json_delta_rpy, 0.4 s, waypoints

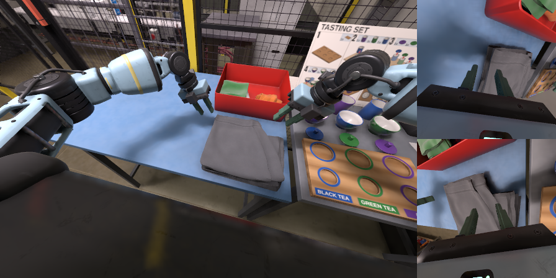R 564 -146 158, 13 35 -93, 3 -94 -35, 40. L 604 136 97, 3 -45 -89, 0 -89 45, 39. Base. Head 14 54. Camera 183 18 504, 56 14 -81, 25 -97 0

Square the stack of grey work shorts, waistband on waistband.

{"right": {"position": {"x": -0.1, "y": 0.1, "z": 0.1}}, "left": {"position": {"x": -35.2, "y": 38.5, "z": 25.1}, "rotation": {"roll": 4.0, "pitch": -2.6, "yaw": 0.5}, "grip": 0.48}, "base": {"forward": -0.1, "left": -0.1, "turn_left": 0.0}}
